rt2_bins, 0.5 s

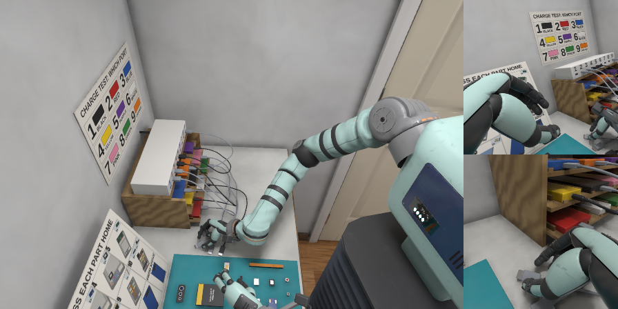R 510 -274 23, 68 19 -71, 27 -96 0, 12, tips 13 22 104, 13 57 105, 5 37 62. L 453 -66 208, 3 -72 -69, -78 42 -47, 26, tips 13 -20 104, 18 -58 105, 4 -58 105. Base. Camera 509 192 875, -14 -69 -71, -98 19 0

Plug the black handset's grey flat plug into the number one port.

0 127 128 126 92 129 130 227 128 130 128 128 126 128 128 128 128 128 128 128 128 128 128 172 128 128 128 128 128 128 128 128 128 128 128 128
